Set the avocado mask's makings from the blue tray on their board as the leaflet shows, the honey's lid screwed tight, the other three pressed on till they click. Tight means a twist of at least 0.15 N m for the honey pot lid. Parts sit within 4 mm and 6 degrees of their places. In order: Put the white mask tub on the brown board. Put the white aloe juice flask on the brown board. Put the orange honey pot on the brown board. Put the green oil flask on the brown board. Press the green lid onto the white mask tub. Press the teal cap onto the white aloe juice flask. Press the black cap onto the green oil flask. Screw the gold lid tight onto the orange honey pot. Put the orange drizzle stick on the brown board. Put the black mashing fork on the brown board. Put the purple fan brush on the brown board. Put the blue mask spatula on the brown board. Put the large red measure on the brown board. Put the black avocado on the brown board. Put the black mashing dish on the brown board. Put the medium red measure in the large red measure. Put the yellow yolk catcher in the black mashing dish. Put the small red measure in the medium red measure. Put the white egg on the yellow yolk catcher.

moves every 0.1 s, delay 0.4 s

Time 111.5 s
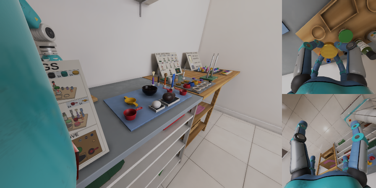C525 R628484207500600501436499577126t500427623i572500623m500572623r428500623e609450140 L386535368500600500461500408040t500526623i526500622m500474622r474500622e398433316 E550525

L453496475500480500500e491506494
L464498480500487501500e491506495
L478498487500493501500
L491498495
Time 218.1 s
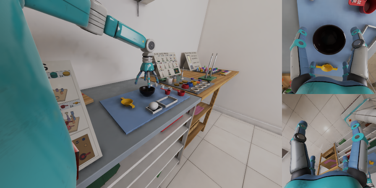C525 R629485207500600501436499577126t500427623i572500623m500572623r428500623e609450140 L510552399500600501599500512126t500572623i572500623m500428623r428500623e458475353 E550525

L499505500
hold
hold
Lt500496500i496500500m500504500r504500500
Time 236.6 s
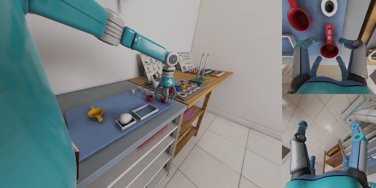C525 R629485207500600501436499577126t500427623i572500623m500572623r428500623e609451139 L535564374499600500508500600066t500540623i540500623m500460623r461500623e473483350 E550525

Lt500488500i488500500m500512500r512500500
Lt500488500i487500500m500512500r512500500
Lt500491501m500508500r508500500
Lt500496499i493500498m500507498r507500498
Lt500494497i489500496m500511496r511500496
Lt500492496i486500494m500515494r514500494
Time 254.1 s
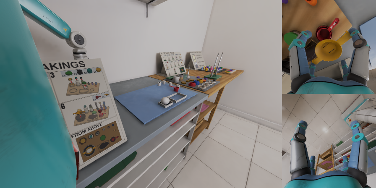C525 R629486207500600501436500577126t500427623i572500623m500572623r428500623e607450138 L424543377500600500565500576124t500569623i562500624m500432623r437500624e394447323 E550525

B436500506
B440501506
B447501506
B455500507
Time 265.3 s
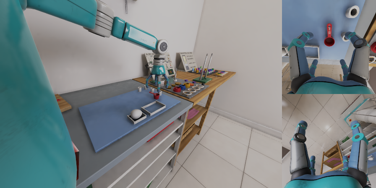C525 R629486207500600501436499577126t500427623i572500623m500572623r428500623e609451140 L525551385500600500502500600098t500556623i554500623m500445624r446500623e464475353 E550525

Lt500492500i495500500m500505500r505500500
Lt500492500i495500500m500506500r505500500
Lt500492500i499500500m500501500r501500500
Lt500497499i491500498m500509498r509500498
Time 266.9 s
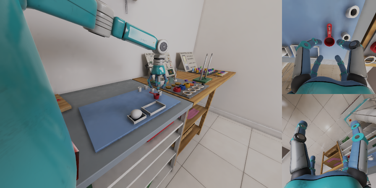C525 R629486207500600501436499577126t500427623i572500623m500572623r428500623e609451140 L525551385500600500502500600055t500534623i534500623m500466623r466500623e464475353 E550525

L499521500
L499515500
L499508500
L500502499
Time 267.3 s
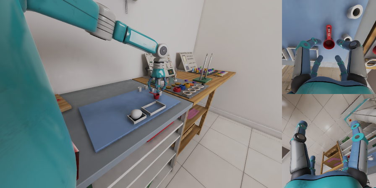C525 R629486207500600501436499577126t500427623i572500623m500572623r428500623e609451140 L525558386499600500501500600055t500534623i534500623m500466623r466500623e466480352 E550525

hold
hold
hold
hold
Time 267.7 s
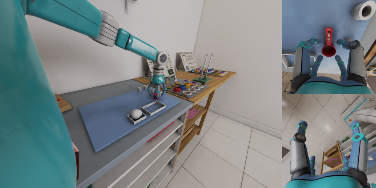C525 R629486207500600501436499577126t500427623i572500623m500572623r428500623e609451140 L525564386499600500501500600055t500534623i534500623m500466623r466500623e468483351 E550525

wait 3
Lt500491500i491500500m500508500r509500500
Lt500488500i488500500m500512500r512500500
Lt500487500i488500500m500512500r513500500
Lt500496500m500507500r507500500
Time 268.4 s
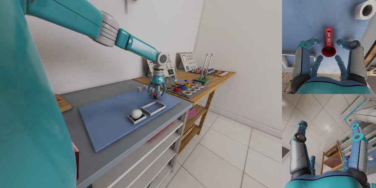C525 R629486207500600501436499577126t500427623i572500623m500572623r428500623e609451140 L525564386499600501501499600055t500534623i534500623m500466623r466500623e468483351 E550525

Lt500496498i493500497m500506497r507500497
Lt500492496i489500495m500511495r511500495
Lt500490496i487500494m500513494r513500494
Li488500495
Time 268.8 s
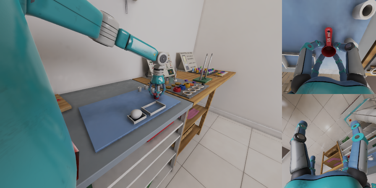C525 R629486207500600501436499577126t500427623i572500623m500572623r428500623e609451140 L525564386499600501501499600034t500523624i524500624m500476624r476500624e468483351 E550525

hold
hold
L500491500
L500479500
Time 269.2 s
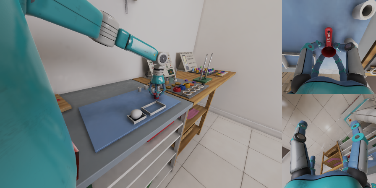C525 R629486207500600501436499577126t500427623i572500623m500572623r428500623e609451140 L525564386499600501501499600032t500522623i523500623m500477623r478500623e468483351 E550525

L492467499500505500500
L480460498500514500500
L463465497500520500500
L446479496500522500500e446476503
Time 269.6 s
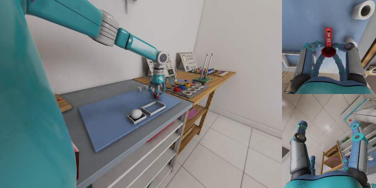C525 R629486207500600501436500577126t500427623i572500623m500572623r428500623e609451140 L525561386499600501501499600032t500522623i523500623m500477623r478500623e467481352 E550525

L436492495499523500500e440480497
L433495495499524500500e442483493
L434496495500523500500
L434495496500523500500
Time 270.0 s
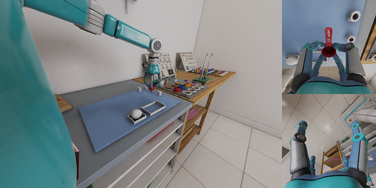C525 R629486207500600501436499577126t500427623i572500623m500572623r428500623e609451140 L511548385499600501526499597032t500522623i523500623m500477623r478500623e450471354 E550525

L433495496500523500500
L433495495500523500500
L434496495500523500500
L434496495499524500500
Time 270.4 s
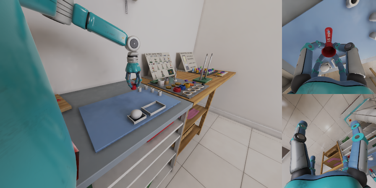C525 R629486207500600501436499577126t500427623i572500623m500572623r428500623e609451140 L482547383499600501557500582032t500522623i523500623m500477622r478500623e425464349 E550525

L434495496499524500500
L435495496500524500500
L435496495500523500500
L437496496500523500500
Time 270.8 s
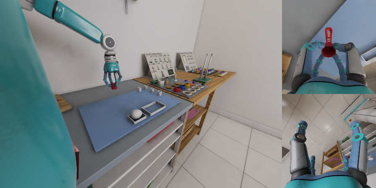C525 R629486207500600501436499577126t500427623i572500623m500572623r428500623e609451140 L454546381500600500582500557032t500522623i523500623m500477622r478500623e407455338 E550525

L444496497500520500500e485491480
L456496497500516501500
L473497498500510500500
L488498499
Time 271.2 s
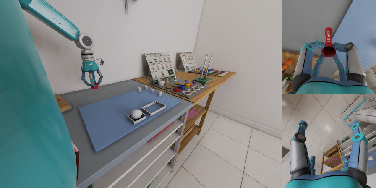C525 R629486207500600501436499577126t500427623i572500623m500572623r428500623e609451140 L426544379500600500596500527032t500522623i523500623m500477622r478500623e398448328 E550525

hold
hold
hold
hold
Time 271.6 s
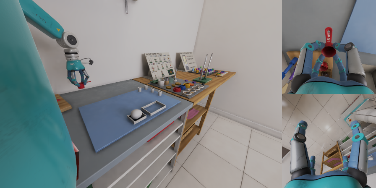C525 R629486207500600501436499577126t500427623i572500623m500572623r428500623e609451140 L413543378500600500599500512032t500522623i523500623m500477622r478500623e395446323 E550525

hold
L500499500
hold
hold
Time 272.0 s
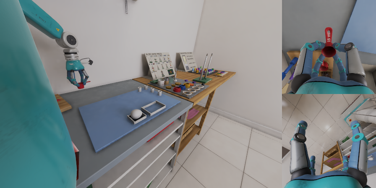C525 R629486207500600501436499577126t500427623i572500623m500572623r428500623e609451140 L413543378500600500599500512032t500522623i523500623m500477622r478500623e395446323 E550525

hold
B496500500
B486500501
B472500502
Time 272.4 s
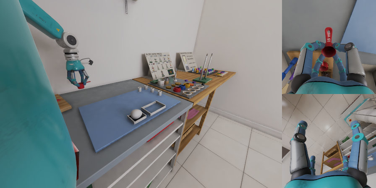C525 R629486207500600501436499577126t500427623i572500623m500572623r428500623e609451140 L413544378500600500599500512032t500522623i523500623m500477622r478500623e395446323 E550525

B458500503
L497498497 B449500503
B444500504
L500499500500501500500 B444500505
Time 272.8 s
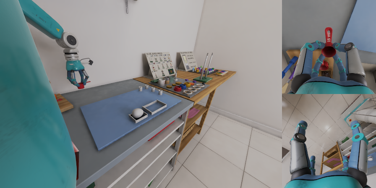C525 R629486208500600501436499577126t500427623i572500623m500572623r428500623e609451139 L413544378500600499599500512032t500522623i523500623m500477622r478500623e394446323 E550525

B449500505
B458500504
B471500503
hold
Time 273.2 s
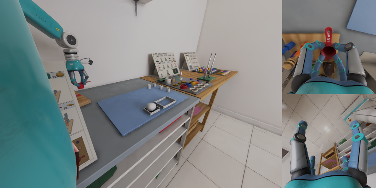C525 R629486207500600501436499577126t500427623i572500623m500572623r428500623e609451140 L413544378500600500599500511032t500522623i523500623m500477622r478500623e395446323 E550525

hold
hold
hold
hold
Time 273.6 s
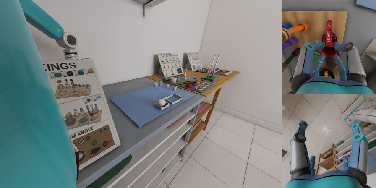C525 R629486207501600501436500577126t500427623i572500623m500572623r428500623e610451140 L413544378501600500599499511032t500522623i523500623m500477622r478500623e396446324 E550525

hold
hold
hold
hold
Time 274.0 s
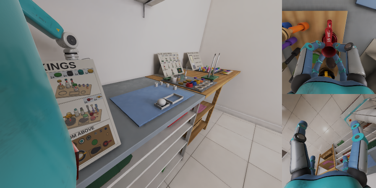C525 R629486207500600501436500577126t500427623i572500623m500572623r428500623e610451140 L413544378500600500599500511032t500522623i523500623m500477622r478500623e395446324 E550525

L500509498500501500500
R500499500 L501520497
L501525498501501500500
L500524499
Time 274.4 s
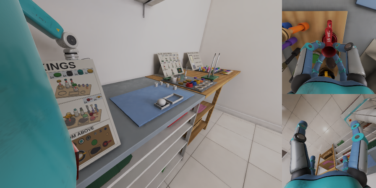C525 R629486207500600501436499577126t500427623i572500623m500572623r428500623e610451140 L413544378500600500599500511032t500522623i523500623m500477622r478500623e395446324 E550525

L500518499
L500512500
L500506500
hold
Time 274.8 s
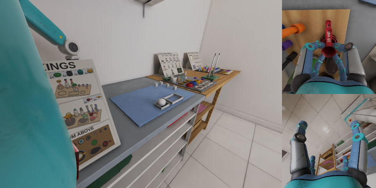C525 R629486207500600501436499577126t500427623i572500623m500572623r428500623e609451140 L414554377500600500600500509032t500522623i523500623m500477622r478500623e397449328 E550525

hold
hold
Lt500491496m499511496r512501495
Lt500495498i494500498m500506498r506500498
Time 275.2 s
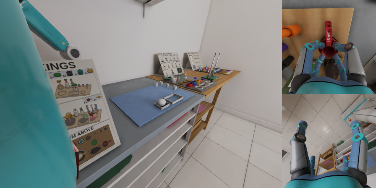C525 R629486207500600501436499577126t500427623i572500623m500572623r428500623e609451140 L414557377500600500600500509032t500522623i523500623m500477622r478500623e399451330 E550525

Lt500500501i499500500m500501500r501500500
Lt500502500i501500500m500499500r499500500
Lt500503500i503500500m500497500r497500500
Lt500503500i504500500m500496500r496500500
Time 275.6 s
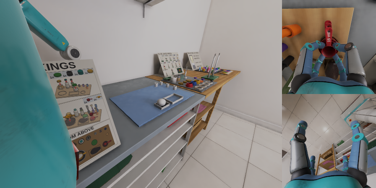C525 R629486207500600501436499577126t500427623i572500623m500572623r428500623e609451140 L414557377500600500600500509032t500522623i523500623m500477623r478500623e399451330 E550525

Lt500505500i505500500m500495500r495500500
Li503500500m500497500
Li502500500
hold
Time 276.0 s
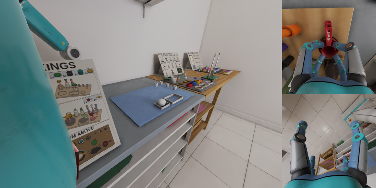C525 R629486207500600501436499577126t500427623i572500623m500572623r428500623e609451140 L414557377500600500600500509038t500525623i526500623m500474623r475500623e399451330 E550525

Lr499500500
L500492500
L500482500
L508470498500501500500
L521461494500502500500
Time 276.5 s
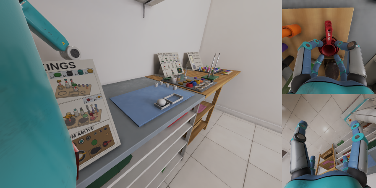C525 R629486207500600501436499577126t500427623i572500623m500572623r428500623e609451140 L414557377500600500600500509045t500529623i529500623m500471623r471500623e399451330 E550525

L534459491500503500500
L544461490500503500500
L549463489499503500500
L551464488499503500500
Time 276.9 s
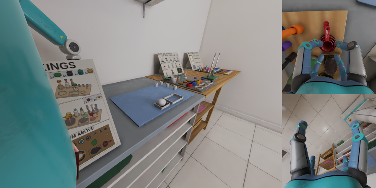C525 R629486207500600501436500577126t500427623i572500623m500572623r428500623e610451140 L418547376500600500600500508045t500529623i529500623m500471623r471500623e396447325 E550525

L551466487500504500500
L552468487500503499500
L555474487499503499500
L557483487499504500500
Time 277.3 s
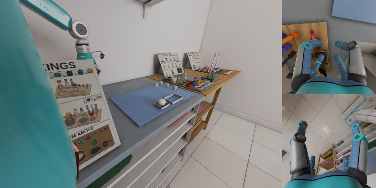C525 R629486207500600501436500577126t500427623i572500623m500572623r428500623e609451140 L438531372500600500600500503045t500529623i529500623m500471623r471500623e396444323 E550525

L558495487500504500500
L557508487500503500500
L556519487500503500500e538520532
L552528488500503500500
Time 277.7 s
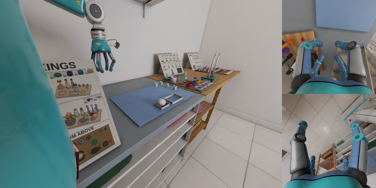C525 R629486207500600501436500577126t500427623i572500623m500572623r428500623e609451140 L462520367500600500600500498045t500529623i529500623m500471623r471500623e402448331 E550525

L551532488500503499500
L549535487500503499500
L548533489500503499500
L547533489500503500500
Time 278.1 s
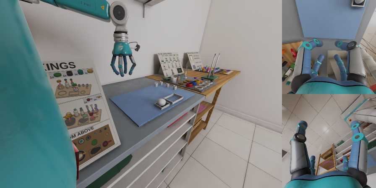C525 R629486207500600501436500577126t500427623i572500623m500572623r428500623e609451140 L486528361500600500600500493045t500529623i529500623m500471623r471500623e418457345 E550525

L540529490500503500500
L530522492
L518512495
L508504497500501499500
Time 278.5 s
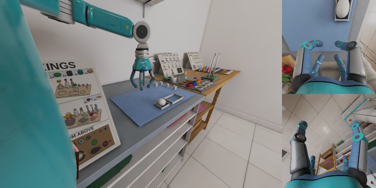C525 R629486207500600501436500577126t500427623i572500623m500572623r428500623e609451140 L507543357500600500599500489045t500529623i529500623m500471623r471500623e438469353 E550525

hold
hold
hold
hold
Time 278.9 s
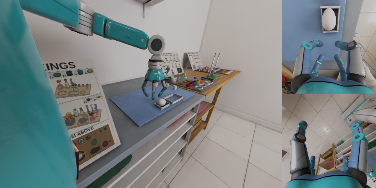C525 R629486207500600501436499577126t500427623i572500623m500572623r428500623e609451140 L516550354500600499599500486045t500529623i529500623m500471623r471500623e447474354 E550525

hold
L498497500
hold
hold
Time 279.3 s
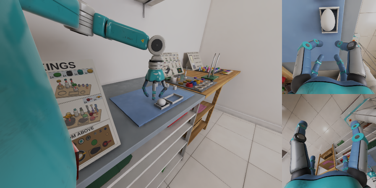C525 R629486207500600501436499577126t500427623i572500623m500572623r428500623e609451140 L516550354500600500599500486045t500529623i529500623m500471623r471500623e447474354 E550525

hold
B504500500
B516500499
B530500499
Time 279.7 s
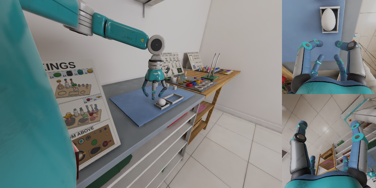C525 R629486207500600501436499577126t500427623i572500623m500572623r428500623e609451140 L516550354500600500599499486045t500529623i529500623m500471623r471500623e447474354 E550525

B537500499
B534500500
B521500501
hold
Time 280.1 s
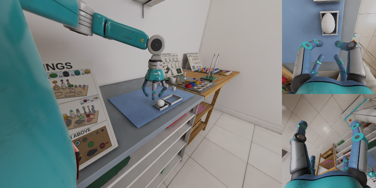C525 R629486207501600501436499577126t500427623i572500623m500572623r428500623e610451140 L516550355501600500599499486045t500529623i529500623m500471623r471500623e447474354 E550525

hold
hold
hold
hold
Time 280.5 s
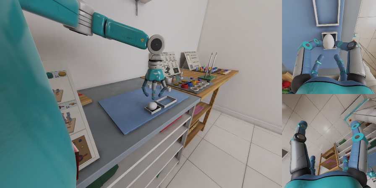C525 R629486207500600501436499577126t500427623i572500623m500572623r428500623e609451139 L516550354500600499599500486045t500529623i529500623m500471623r471500623e446474354 E550525

hold
hold
hold
hold
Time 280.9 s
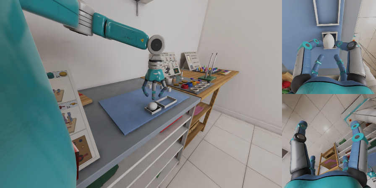C525 R629486207500600501436499577126t500427623i572500623m500572623r428500623e609451139 L516550354500600499599500486045t500529623i529500623m500471623r471500623e446474353 E550525

L499499499t500501500i501500500m500499500
L499502499502500502500t500506500i506500500m500494500r494500500
L500506499504500505500t500506500
L501508499505501508500m500495500
